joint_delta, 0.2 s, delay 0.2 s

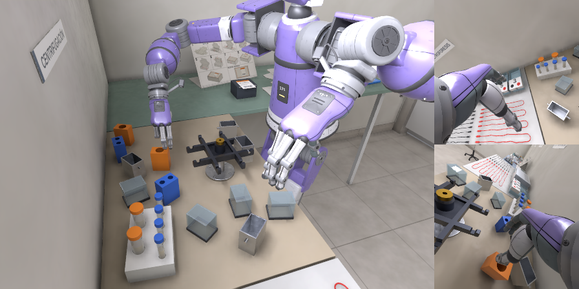R joints 89 56 -95 106 91 -42 -19, 437 -131 145, -1 1 -100, 43 90 0, 59, tips 15 10 124, 24 84 125, 6 84 125, -10 40 66. L joints 115 88 -85 118 81 -75 31, 406 369 356, 0 0 -100, -100 0 0, 96, tips 15 12 123, 21 -106 124, 4 -106 125, -13 -107 122. Torso joints 527. Base. Camera 733 610 657, -46 -68 -56, -83 56 0

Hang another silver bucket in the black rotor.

R498470486429251522910501t500500500i500500500m500500500r500501499 L501500501500501499500500 B500500500
